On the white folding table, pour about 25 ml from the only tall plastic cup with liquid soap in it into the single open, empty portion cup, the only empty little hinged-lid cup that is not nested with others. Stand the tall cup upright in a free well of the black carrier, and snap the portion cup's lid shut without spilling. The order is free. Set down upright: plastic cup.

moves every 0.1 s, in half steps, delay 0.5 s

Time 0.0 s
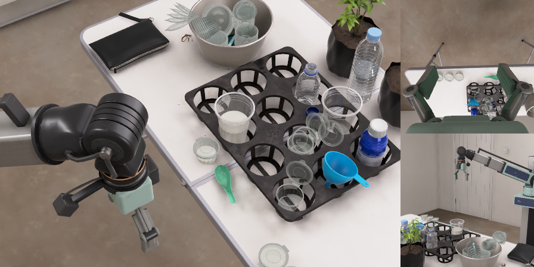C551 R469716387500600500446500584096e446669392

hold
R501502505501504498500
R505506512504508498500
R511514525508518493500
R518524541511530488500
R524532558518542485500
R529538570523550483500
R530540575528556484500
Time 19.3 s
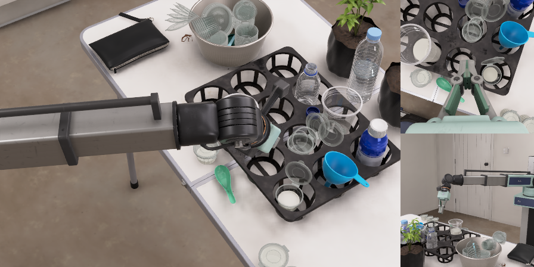C551 R530755458535582546579501439000e485710431

R578510501474482517500
R582516501471480518500
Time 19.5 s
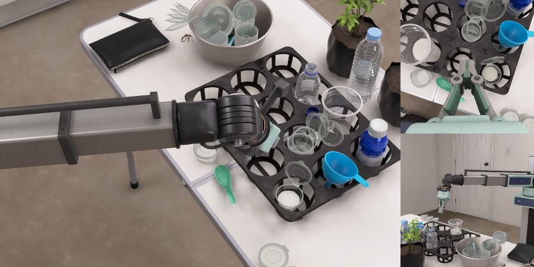C551 R530755458535582545579500439000e485710431

R574526499475482516500
R548542497482488511500
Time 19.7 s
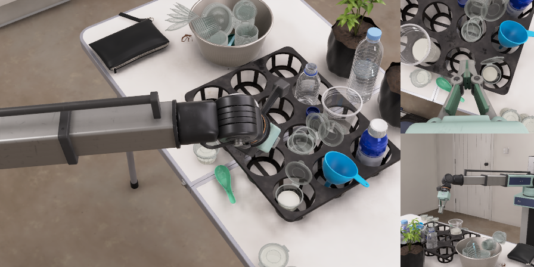C551 R531755458533583545580500440000e489709431

R521554491
R496548479
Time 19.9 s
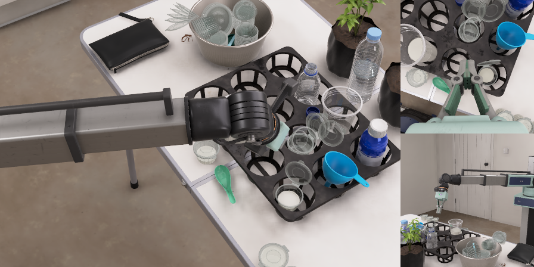C551 R537756458528587540582500443000e499707434

R483532465
R476518454
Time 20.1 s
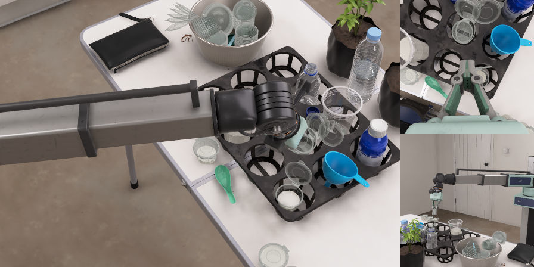C551 R544757458521591534586500448000e509707437

R472514449
R473520450
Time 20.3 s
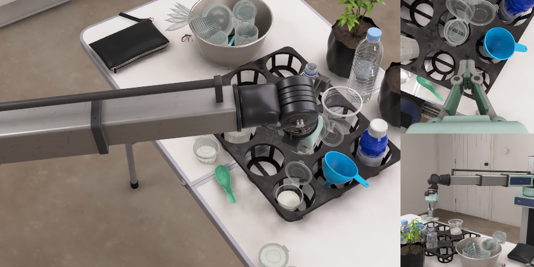C551 R548761457517594531587500451000e514710438

R475528455
R480540463
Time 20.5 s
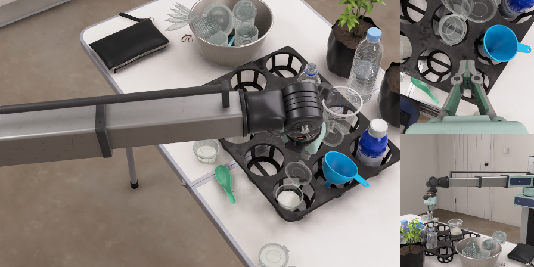C551 R547765456516594530587500452000e513713436

R485546473
R491544483
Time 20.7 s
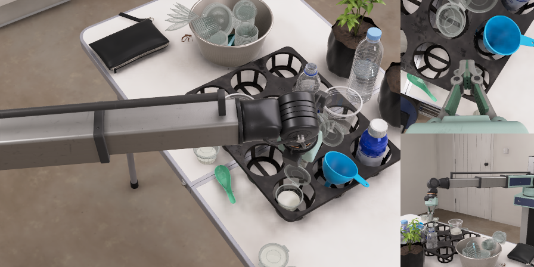C551 R545767452517594530587500451000e510714432

R496538491
R498530496
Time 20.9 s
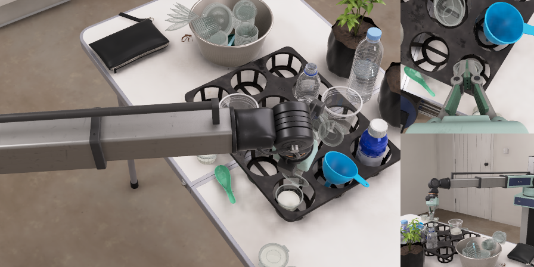C551 R543768447517594530587500451000e508716429

R498524499
R500518500
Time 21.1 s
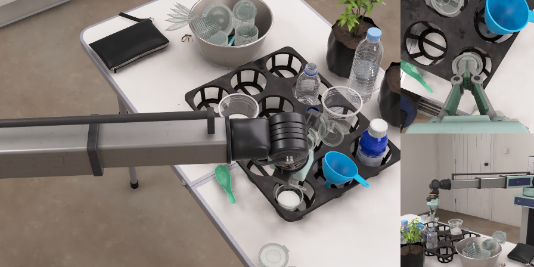C551 R541772444517594530587500451000e506719426

R500514500
hold
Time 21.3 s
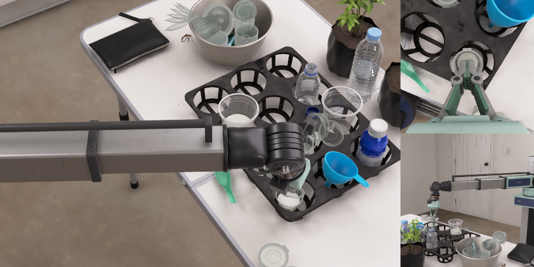C551 R540776443517594530587500452000e506723425

hold
R500496500
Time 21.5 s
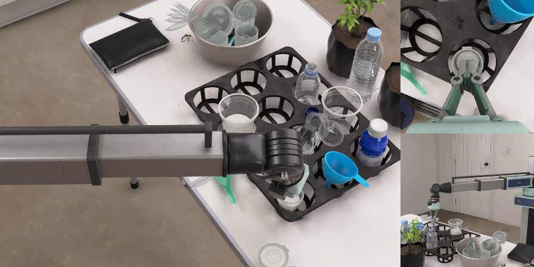C551 R540778443517594530587500451000e506724425

R500480500500500500514
R499454495503500499503
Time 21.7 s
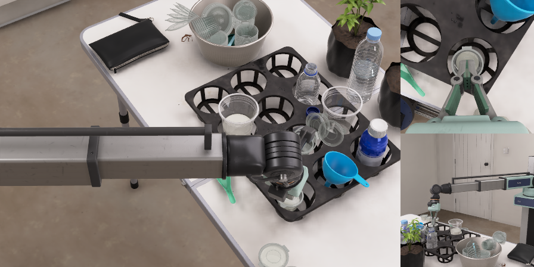C551 R540779443517594530587500451000e506725425

R494428490505500499540
R490410478510500494536
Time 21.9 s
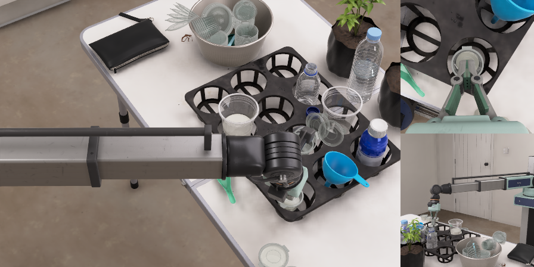C551 R540779442517594530587500451000e506725425

R483404469514500492540
R478400462517500491540
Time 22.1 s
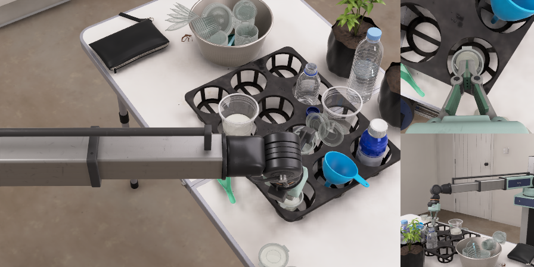C551 R540779442517594530587500451000e506724425

R478404462518500489539
R484422468516500493500
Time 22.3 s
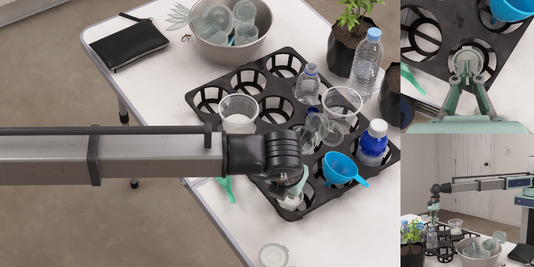C551 R540775442517594531587500451019e505720424

R488444477512500495500
R494470487506500497500
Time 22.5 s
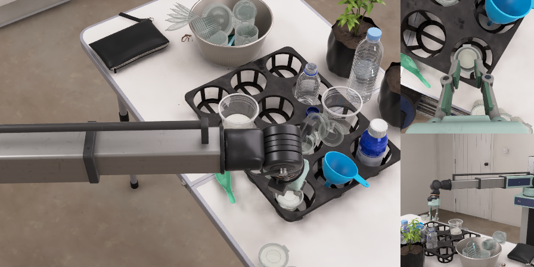C551 R539767440518592533587500451045e503713420

hold
hold
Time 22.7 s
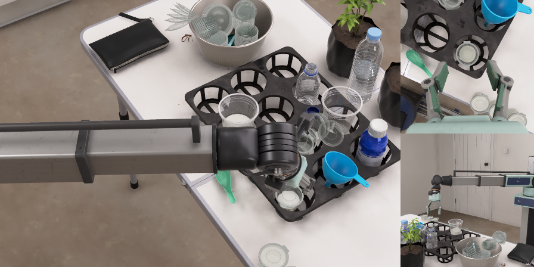C551 R537758437521590538587500451077e499707415

hold
hold
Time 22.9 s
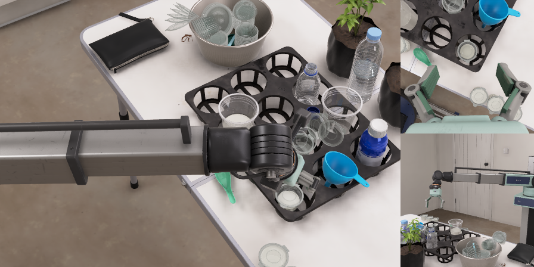C551 R536751434523588542587500451096e497703411

hold
hold
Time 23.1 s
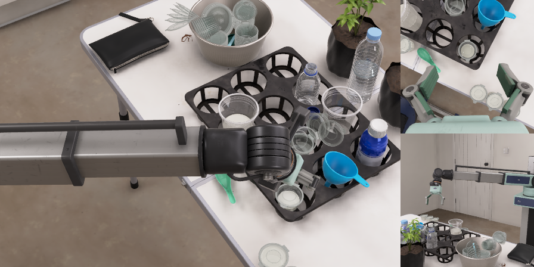C551 R535749433524587544587500451096e496702410

hold
hold
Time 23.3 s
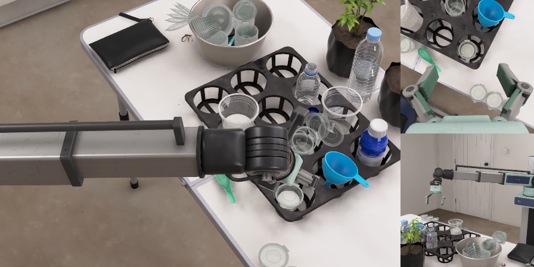C551 R535749433524587544587500451096e496702410

hold
hold
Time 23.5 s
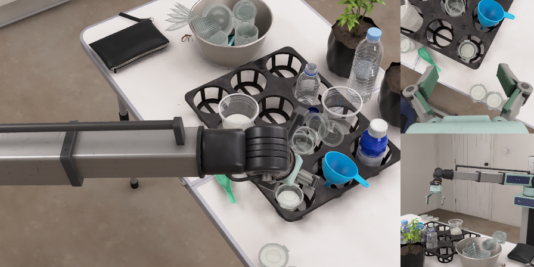C551 R535749433524587544587500451096e496702410

hold
hold
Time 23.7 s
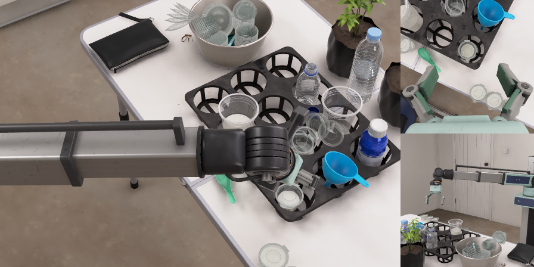C551 R535749433524587544587500451096e496702410

hold
hold
